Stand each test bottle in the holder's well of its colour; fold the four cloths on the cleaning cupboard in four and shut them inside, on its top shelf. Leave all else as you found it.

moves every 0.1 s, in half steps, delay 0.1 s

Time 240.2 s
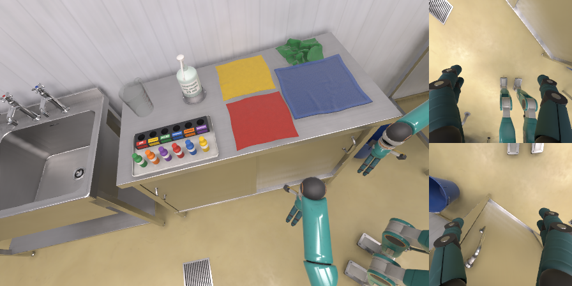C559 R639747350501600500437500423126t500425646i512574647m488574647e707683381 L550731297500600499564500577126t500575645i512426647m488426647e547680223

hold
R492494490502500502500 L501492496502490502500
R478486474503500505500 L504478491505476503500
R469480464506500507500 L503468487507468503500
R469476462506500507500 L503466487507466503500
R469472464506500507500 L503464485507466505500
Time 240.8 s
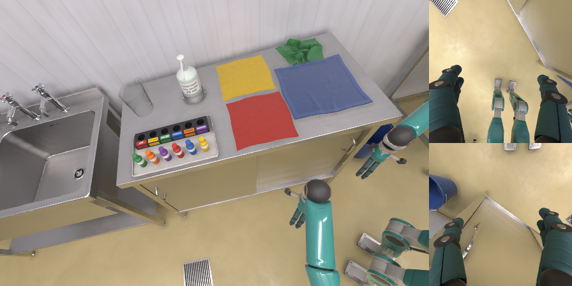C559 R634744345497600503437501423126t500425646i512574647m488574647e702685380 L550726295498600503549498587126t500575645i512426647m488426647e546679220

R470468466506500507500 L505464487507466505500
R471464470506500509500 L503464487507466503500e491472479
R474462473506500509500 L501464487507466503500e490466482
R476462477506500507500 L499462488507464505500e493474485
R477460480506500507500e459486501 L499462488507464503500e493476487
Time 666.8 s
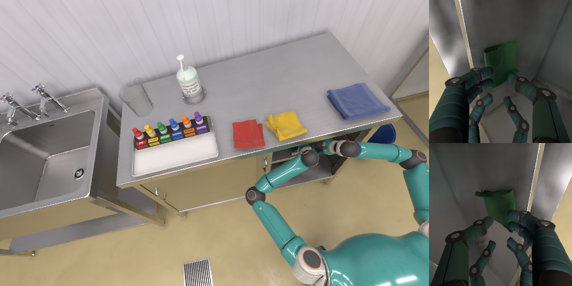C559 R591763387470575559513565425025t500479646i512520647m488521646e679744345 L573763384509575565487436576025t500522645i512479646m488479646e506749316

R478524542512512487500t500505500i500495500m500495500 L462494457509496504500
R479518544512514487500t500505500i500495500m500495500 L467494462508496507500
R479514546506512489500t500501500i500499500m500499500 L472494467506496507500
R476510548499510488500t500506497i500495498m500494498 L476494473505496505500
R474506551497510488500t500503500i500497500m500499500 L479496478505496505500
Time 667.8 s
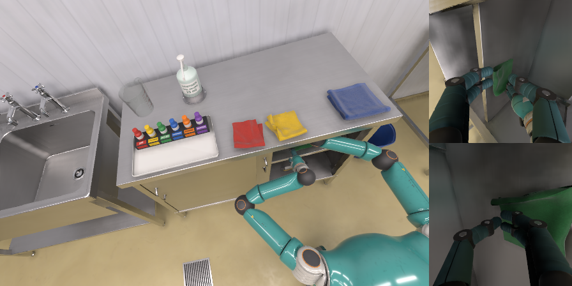C559 R581770412500576565513564425000t500493643i512508645m488507645e648740346 L558760368498566575489425565025t500522645i512479646m488479646e492749305

R498514529492504493500 L487500487
R500504508498502498500m500501500
R502500502
hold
hold
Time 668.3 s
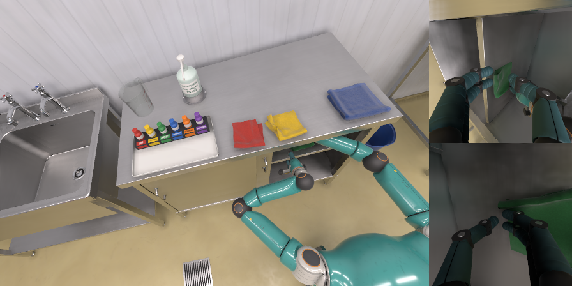C559 R580773419506579561514560421006t500488645i512511646m488511647e639738344 L555759365496564577489424564025t500522645i512479646m488479646e490748303

hold
R506504501
R513506501
R515508503
R515506503
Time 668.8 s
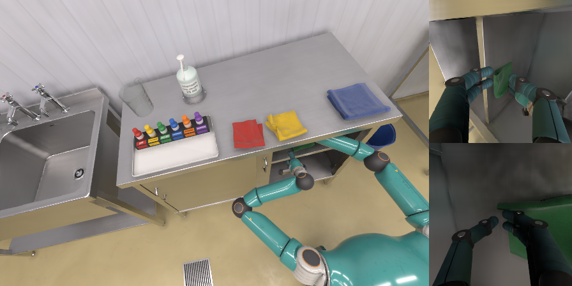C559 R582774419506579561514560421006t500488645i512511646m488511647e641739344 L555759365496564576489424564025t500522645i512479646m488479646e490748303

R515506503
R515508503
R515508503500500502500
R515506505
R511504502
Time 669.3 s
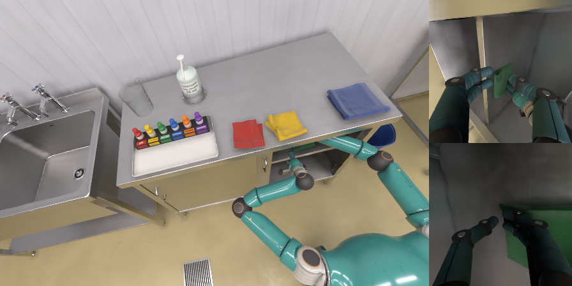C559 R586776420505579561513560421006t500488645i512511646m488511647e646741345 L555759365496564576489424564025t500522645i512479646m488479646e490748303

R502502500
hold
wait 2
R500502500
R502506500
R502508500
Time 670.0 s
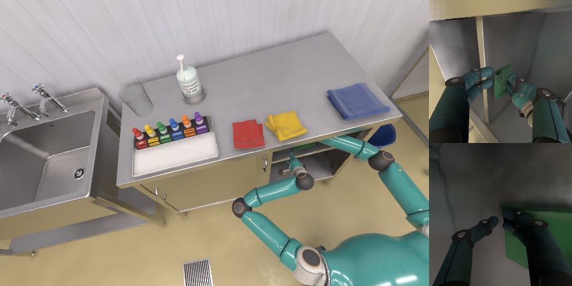C559 R587776420505579561513560421006t500488645i512511646m488511647e647741346 L555759365496564576489424564025t500522645i512479646m488479646e490748303

R502508502
R500508502
R500510502
hold
R502508500m500503501
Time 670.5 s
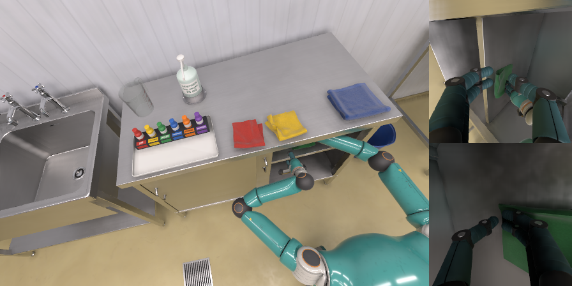C559 R587778420505579562513561422004t500488645i512510646m488508645e647742346 L555759365496564576489424564025t500522645i512479646m488479646e490748303

hold
Ri500502501m500505502
R500508502
Ri500503502m500506503
Rm500507503
R502510500i500504502m500508503
Rm500508503
Ri500505502m500509503
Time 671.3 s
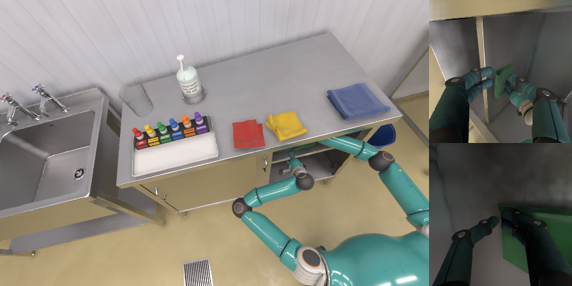C559 R587778420505579562513561422003t500488645i512509646m488508645e648743346 L555759365496564576489424564025t500522645i512479646m488479646e490748303

R500510502
Rm500510504
Ri500506502m500511504
R500498500500500500500
R502486500m500511504
R502476498502498500500i500505501m500510503
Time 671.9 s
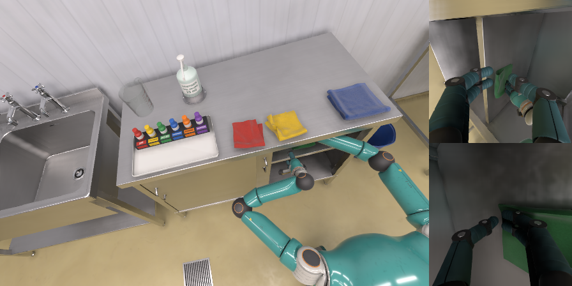C559 R587778420505579562513561422005t500488645i512511647m488510647e648742346 L555759365496564576489424564025t500522645i512479646m488479646e490748303

R501476494504498501500i500501500
R500482490503496503500i500497499m500499499
R497490486501496506500m500494498
R494496481501496506500m500493498
R488500474501494506500i500498499m500494498
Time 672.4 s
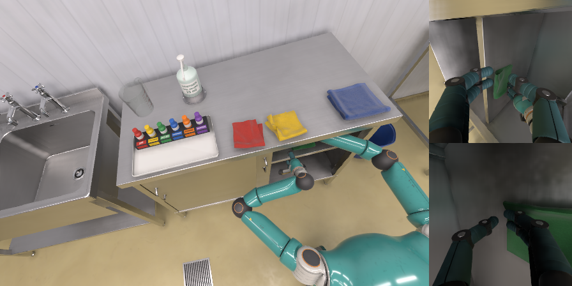C559 R587773418501577563513563423010t500488645i512513647m488517648e651741346 L555759365496564576489424564025t500522645i512479646m488479646e490748303

R487498468502494508500
R484498463500496508500
R478500458499496506500
R475500452501494506500
R475500452501494506500
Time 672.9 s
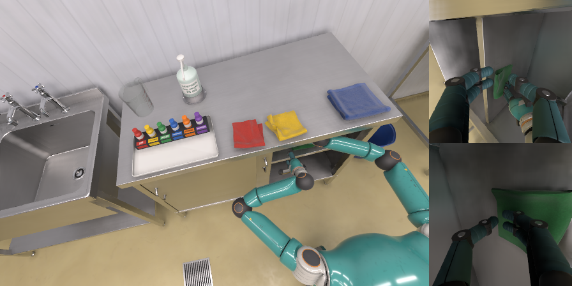C559 R582772409493577564513564424006t500488645i512511647m488511647e655744347 L555759365496564576489424564025t500522645i512479646m488479646e490748303

R485500469
hold
hold
hold
R498508500498500500500
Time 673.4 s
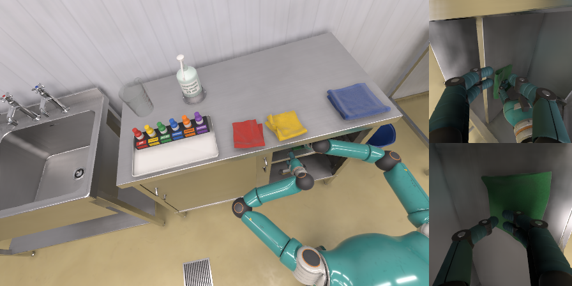C559 R579772402490576564513565425006t500488645i512511646m488511647e655745347 L555759365496564576489424564025t500522645i512479646m488479646e490748303

R498518500
R498522500498500500500
R498520500
R500512500
hold
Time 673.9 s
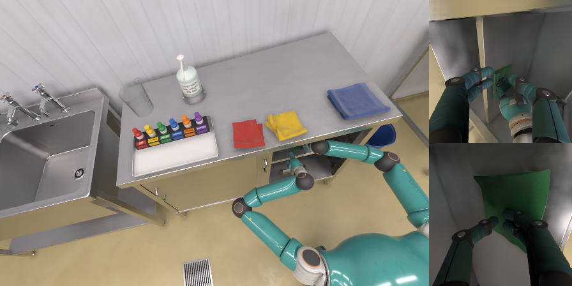C559 R578777402490577563513564424006t500488645i512511646m488511647e655747346 L555759365496564576489424564025t500522645i512479646m488479646e490748303

R500500500
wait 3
R500502500
R500504500
R500504500
R500504500
R500504502
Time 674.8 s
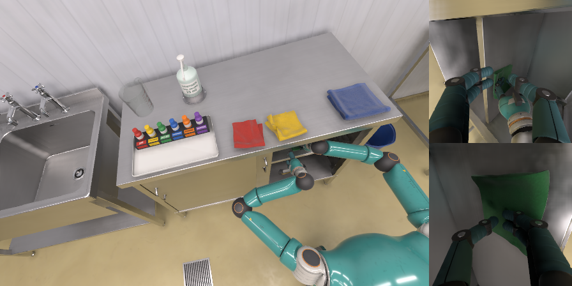C559 R578777402489577563513564424006t500488645i512511646m488511646e655747346 L555759365496564576489424564025t500522645i512479646m488479646e490748303

R501504512
R499504525
R499504531m500501500
R499502533
R501502533
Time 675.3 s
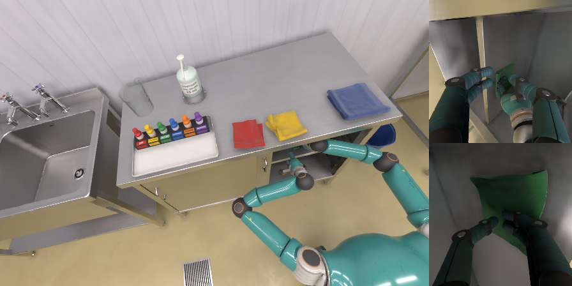C559 R578778406489577563513564424005t500488645i512510646m488510646e654747346 L555759365496564576489424564025t500522645i512479646m488479646e490748303

R501502533i500501501m500502501
R501502533
R501502533i500502501
R501502533
R501502534m500502501
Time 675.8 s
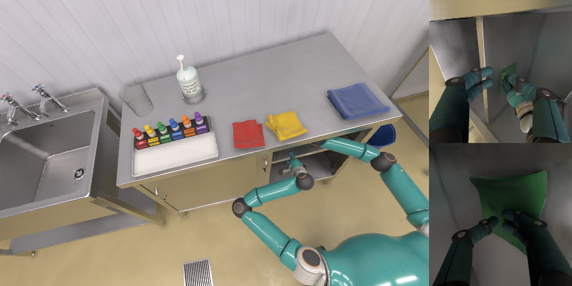C559 R579778415489577563513564424005t500488645i512510647m488510646e651746346 L555759365496564576489424564025t500522645i512479646m488479646e490748303

R499502533
R499502533
R501502533
R501502533
R499504533
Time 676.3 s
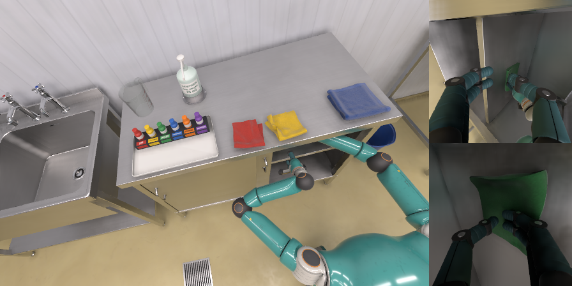C559 R579778424489577563513564424006t500488645i512511647m488511647e646744345 L555759365496564576489424564025t500522645i512479646m488479646e490748303

R499504533i500502500
R501502533
R501502534
R501502533i500502501
R500502529
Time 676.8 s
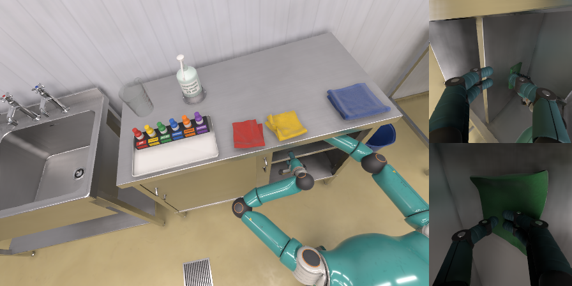C559 R579778432489577563513564424006t500488645i512511646m488511647e638742343 L555759365496564576489424564025t500522645i512479646m488479646e490748303

R500504520
hold
hold
R500504502500500500500m500502500
hold
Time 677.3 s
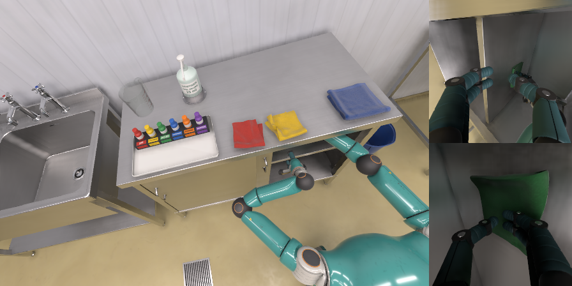C559 R579778436489577563513564424006t500488645i512511647m488511647e632739341 L555759365496564576489424564025t500522645i512479646m488479646e490748303

hold
R501478494506500501500
R502456483511500502500
R507458466511500502500i500499500m500500501
R507476447511500502500m500499500
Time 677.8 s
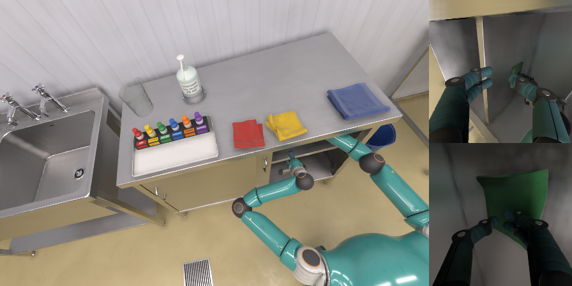C559 R579773435489574566513567427007t500488645i512512647m488512647e638740343 L555759365496564576489424564025t500522645i512479646m488479646e490748303

R507488431511500502500
R509490420509500502500t500496500i500504499m500503499
R509490418507498503500t500491500i500509500m500509500
R507488421507498503500i500509500
R506486425505498503500t500494500
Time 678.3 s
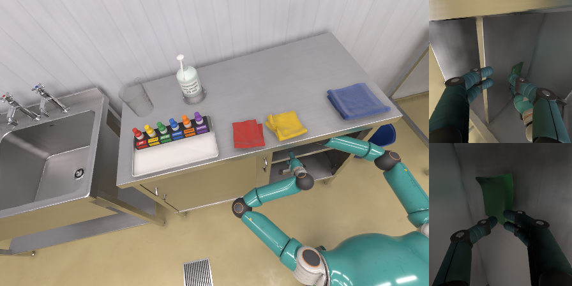C559 R581769416487568572512574433013t500484645i512514646m488514646e656745347 L555759365496564576489424564025t500522645i512479646m488479646e490748303

R505484429501496504500
R505484431501496504500
R507484431501496504500
R505482431501496504500e518492500
R504482436501496504500
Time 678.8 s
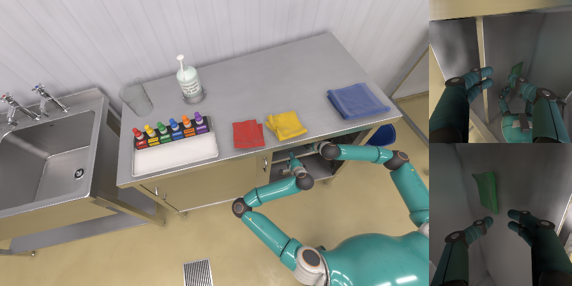C559 R583765397483565574511576436025t500478645i512520647m488521647e665746347 L555759365496564576489424564025t500522645i512479646m488479646e490748303

R502490461
R501498487 L500500500
hold
hold
hold
B494505500
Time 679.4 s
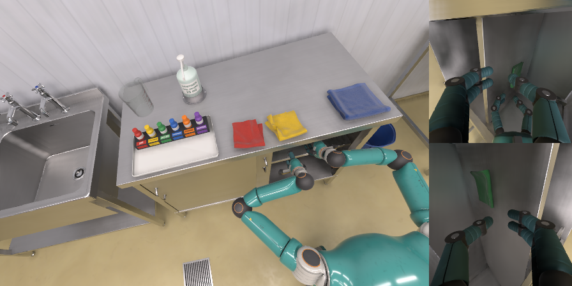C559 R583762388480564574511577437025t500478645i512520647m488521647e667745347 L555759365496564576489424564025t500522645i512479646m488479646e490748303

B484514500
B475521500
B471525501
B473523501
B480517500
